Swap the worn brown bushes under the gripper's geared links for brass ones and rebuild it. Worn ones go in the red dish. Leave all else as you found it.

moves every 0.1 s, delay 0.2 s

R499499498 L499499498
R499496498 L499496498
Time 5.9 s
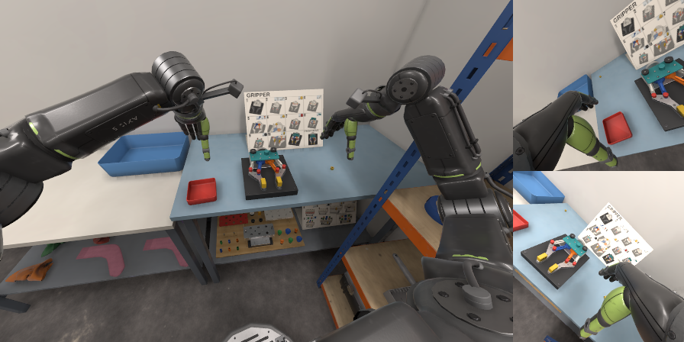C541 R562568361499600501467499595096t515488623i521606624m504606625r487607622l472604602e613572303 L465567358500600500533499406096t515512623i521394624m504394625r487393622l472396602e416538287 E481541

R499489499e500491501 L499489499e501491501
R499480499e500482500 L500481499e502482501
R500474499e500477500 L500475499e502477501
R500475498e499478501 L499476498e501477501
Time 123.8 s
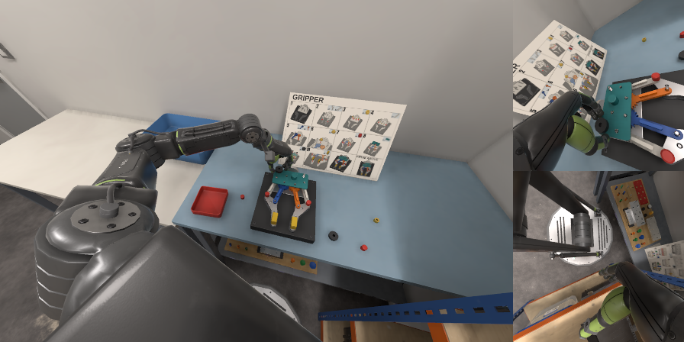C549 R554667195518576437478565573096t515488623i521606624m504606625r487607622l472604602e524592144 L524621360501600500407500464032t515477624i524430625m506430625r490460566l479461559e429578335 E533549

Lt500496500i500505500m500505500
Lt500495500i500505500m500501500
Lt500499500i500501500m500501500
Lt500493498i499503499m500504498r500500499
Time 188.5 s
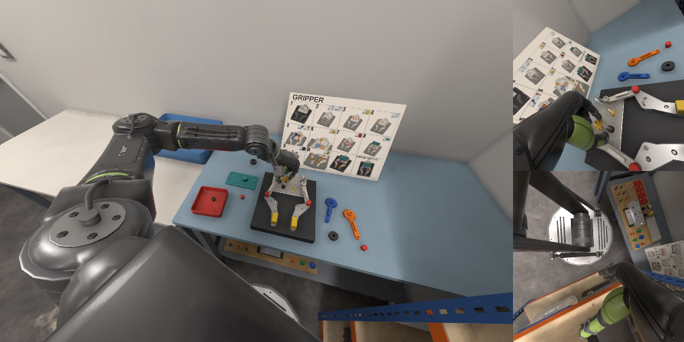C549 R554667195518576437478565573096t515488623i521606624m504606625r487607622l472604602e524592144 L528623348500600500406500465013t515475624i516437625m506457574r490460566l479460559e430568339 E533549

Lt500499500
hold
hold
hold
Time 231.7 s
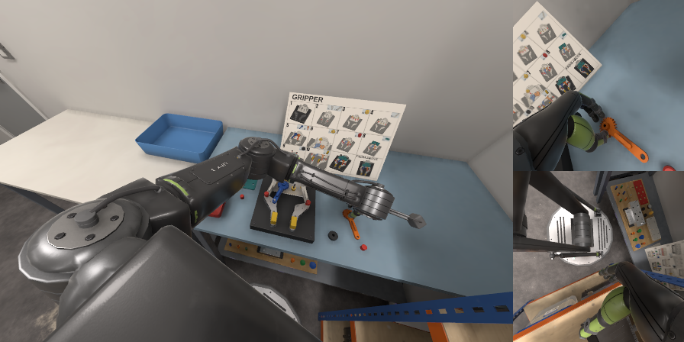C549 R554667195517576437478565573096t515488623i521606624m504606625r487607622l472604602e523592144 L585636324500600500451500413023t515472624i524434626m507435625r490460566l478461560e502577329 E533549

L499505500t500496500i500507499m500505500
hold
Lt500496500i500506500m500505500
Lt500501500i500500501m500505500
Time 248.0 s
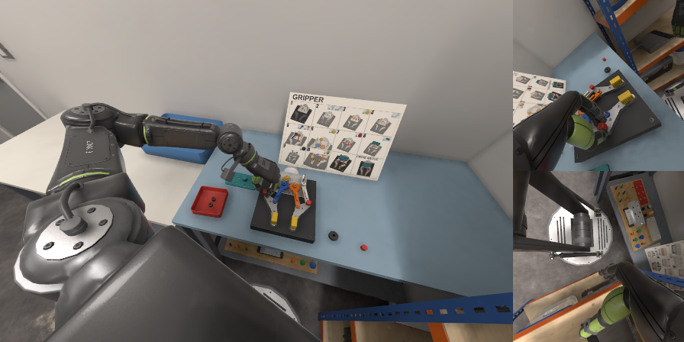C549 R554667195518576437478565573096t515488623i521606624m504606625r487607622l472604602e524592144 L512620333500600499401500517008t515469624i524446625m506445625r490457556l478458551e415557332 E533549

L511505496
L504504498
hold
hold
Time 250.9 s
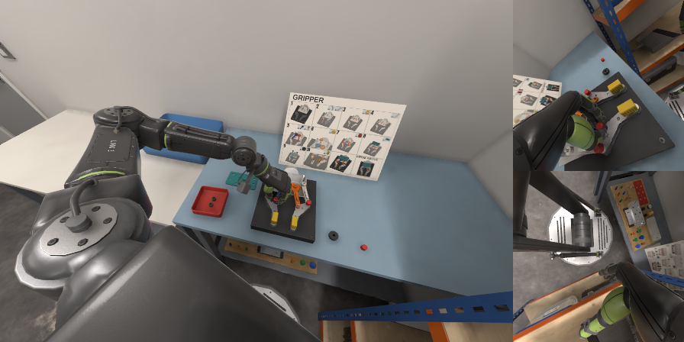C549 R554668195518576437478565573096t515488623i521606624m504606625r487607622l472604602e524592145 L520627330500600500401500517005t514468624i523448625m505447624r490457556l478458551e425561338 E533549

L501500500
L501498500
L501496500500501500500
L501495500t502478492m500511494
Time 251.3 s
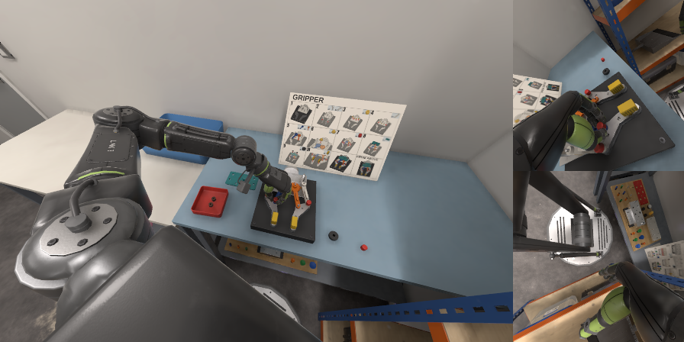C549 R554667195518576437478565573096t515488623i521606624m504606625r487607622l472604602e524592144 L520627330500600500401500517006t514467624i523447625m505446624r490457556l478458551e425561337 E533549

Lt502483494i498508496m501509495
L501497500
hold
Lt501481494i498510497m499510495
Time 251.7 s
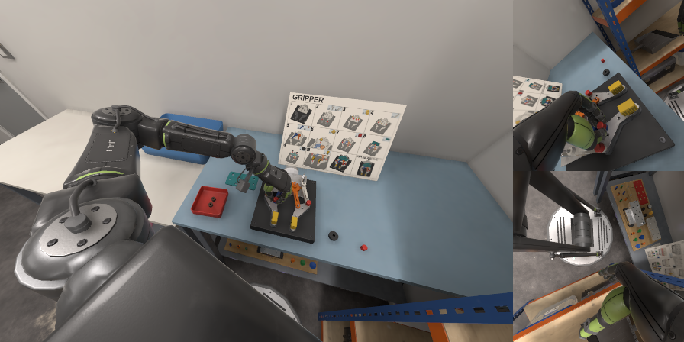C549 R554667195518576437478565573096t515488623i521606624m504606625r487607622l472604602e524592144 L520626330500600500402500518006t514467624i523446625m506446625r490457556l478458551e424560337 E533549

Lt501479492i498511496m499512494
Lt502475490i497513495m499514493
L501500500t502477491i497511495m499513493
L501502499t502475490i497512494m498514492
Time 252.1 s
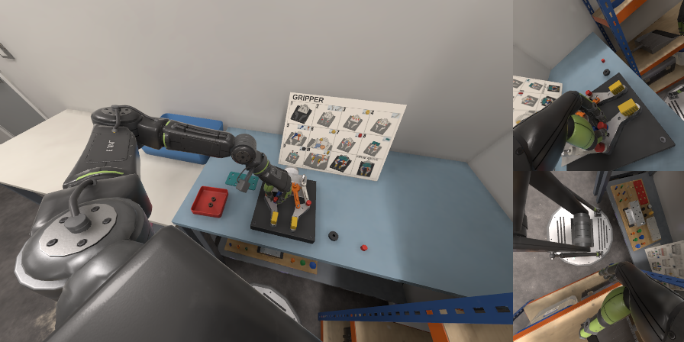C549 R554667195518576437478565573096t515488623i521606624m504606625r487607622l472604602e524592144 L520626330500600500402500517006t514467624i524447625m507445625r490457556l478458551e424560337 E533549

L500503498
L500503498t501483494i497508497m498509495
Lt500494498i498502499m498504498
Lt500501500i499499500m499499500
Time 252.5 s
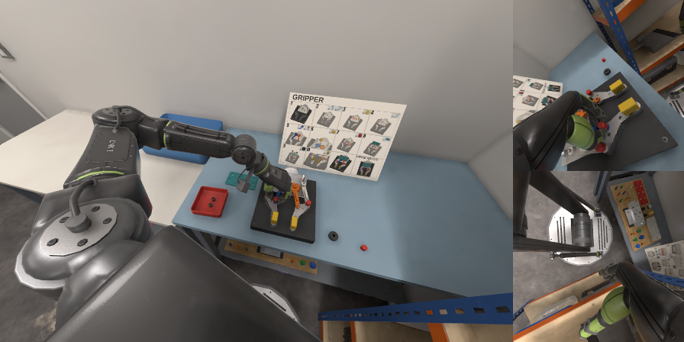C549 R554667195517576437478565573096t515488623i521606624m504606625r487607622l472604602e524592144 L520627330501600500401500517007t515468624i525447625m509445625r490457556l478458551e424561337 E533549

Lt501502500i500496500m500497500
Lt501504500i500494500m500495500
L501500500t501507500i501486500m500488500r500500503l501502502
Li500489500m499489500r500501504l500501503
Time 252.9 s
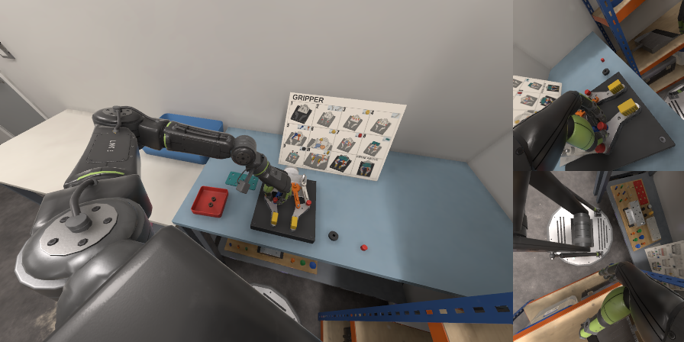C549 R554667195518576437478565573096t515488623i521606624m504606625r487607622l472604602e524592144 L520627330500600500402500517012t514471624i524444625m507443624r490457556l478458551e424561337 E533549

Lt500500501i500494501m499494501r500502507l500502505
L501498500m499499501r500501504l500501504
L501493500t500497500r500500503l500500502
L503487499t500503500i500497500m500497500r500500502l501500502
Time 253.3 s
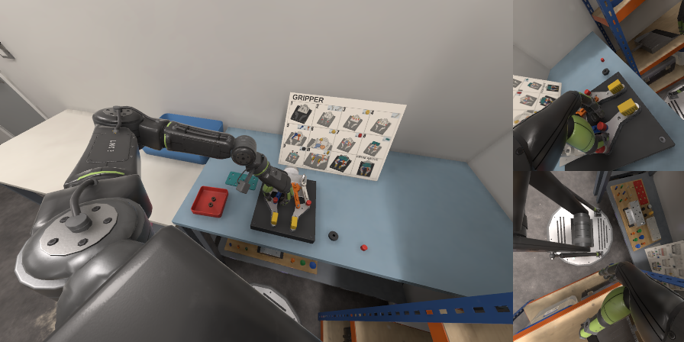C549 R554667195518576437478565573096t515488623i521606624m504606625r487607622l472604602e524592144 L520627330500600500402500517027t515475625i524433626m507432625r490459563l478461556e424561337 E533549

L512485494
L524486488500501500500r500500502l500500502
L536491482500503500500r500500502l500500502e536499515
L544496478500503500500e547501516
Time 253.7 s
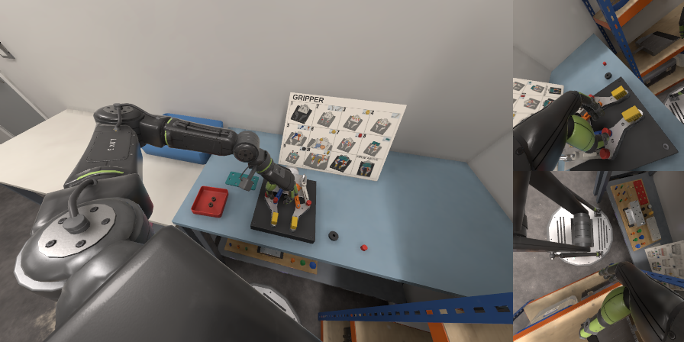C549 R554667195518576437478565573096t515488623i521606624m504606625r487607622l472604602e524592144 L523622328500600500402500518032t515477625i524430626m506430625r490459564l479461558e426560338 E533549

L547499476500503500500e552504514
L547500475500503500500e554506510
L546499475500503500500e553506506
L546498475500503499500e553504502
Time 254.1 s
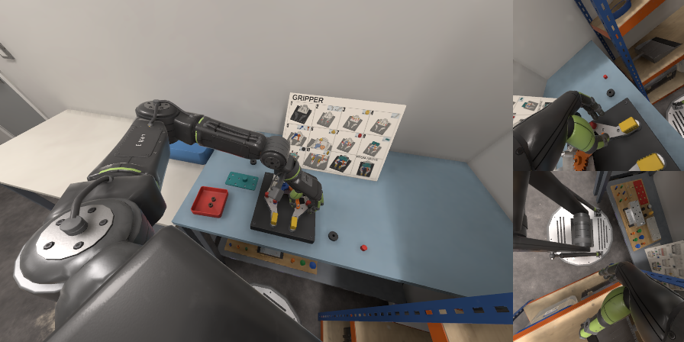C549 R554668195518576437478565573096t515488623i521606624m504606625r487607622l472604602e524592144 L541621319500600500403500522033t515477625i524430626m506429625r490459566l479461560e444560344 E533549

L546500475500503499500e552505498
L545500476500503500500e552504494
L545499476500503500500e550503491
L545500476500503499500e550503487
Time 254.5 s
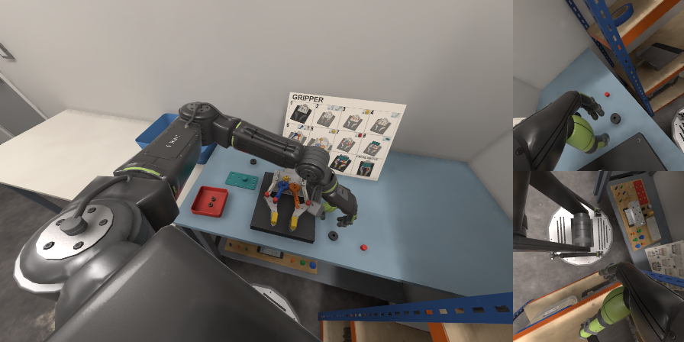C549 R554667195517576437478565573096t515488623i521606624m504606625r487607622l472604602e524592144 L562621308500600499404500527033t515477625i524430626m507429625r490459566l479461560e468563345 E533549

L541504478501503499500
L536509480501502499500
L525517486500501499500
L515523492500501499500
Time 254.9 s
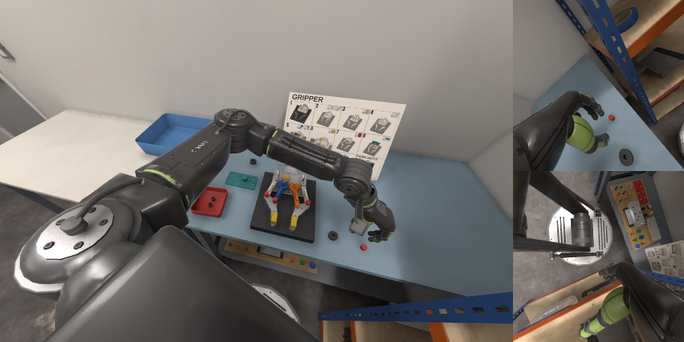C549 R554667195517576437478565573096t515488623i521606624m504606625r487607622l472604602e523592144 L580622298499600500405499531033t515477625i524430626m507429625r490459566l479461560e489564340 E533549

L506523497
L502518499
L500510501
L499504500
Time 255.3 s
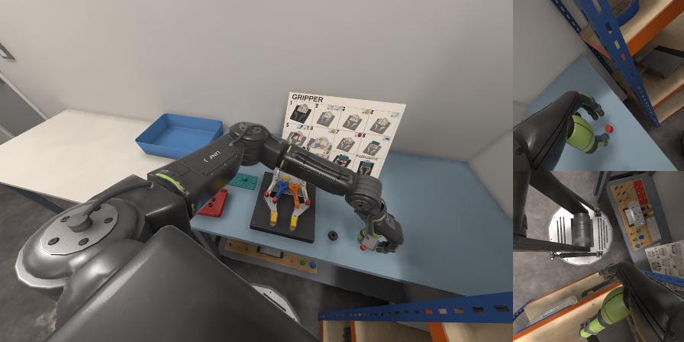C549 R554667195517576437478565573096t515488623i521606624m504606625r487607622l472604602e523592144 L587631295500600500405500532033t515477625i524430626m507429625r490459566l479461560e497570335 E533549

hold
L499500501
hold
hold
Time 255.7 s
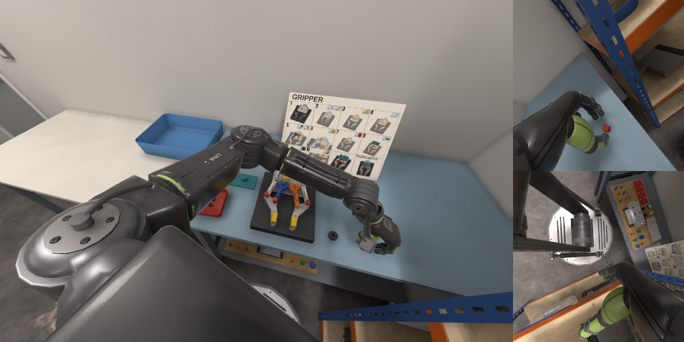C549 R554667195517576437478565573096t515488623i521606624m504606625r487607622l472604602e523592144 L587633295500600500405500532033t515477625i524430626m507429625r490459566l479461560e497572335 E533549

hold
hold
L498499500
L497499500
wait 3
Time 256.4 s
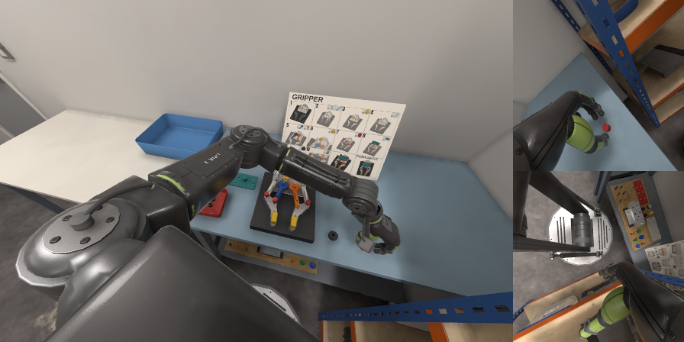C549 R554667195517576437478565573096t515488623i521606624m504606625r487607622l472604602e523592144 L586633295500600500405500532033t515477625i524430626m507429625r490459566l479461560e497572335 E533549

L502506502
L503512503
L502513502
L501509501
